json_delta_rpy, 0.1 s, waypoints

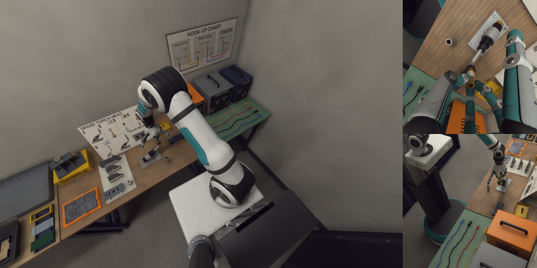R 586 178 217, 0 0 -100, 99 -15 0, 9, tips 0 -12 146, 100 -32 140, 8 12 146, -6 10 145, -91 -29 145. Base. Camera 5 152 1006, 49 -27 -83, -48 -88 0

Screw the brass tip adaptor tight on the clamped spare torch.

{"arm": {"position": {"x": 1.4, "y": 2.7, "z": 1.3}, "rotation": {"roll": 0.1, "pitch": -0.2, "yaw": -45.0}, "grip": 0.05, "thumb": {"thumb_x": 0.0, "thumb_y": 26.7, "thumb_z": -19.9}, "index": {"index_x": 0.7, "index_y": -0.2, "index_z": -0.3}, "middle": {"middle_x": -13.5, "middle_y": -19.9, "middle_z": -16.4}, "ring": {"ring_x": 11.1, "ring_y": -19.6, "ring_z": -15.3}, "little": {"little_x": 0.8, "little_y": 0.2, "little_z": 0.1}}, "base": {"forward": -0.4, "left": 0.1, "turn_left": 0.0}}
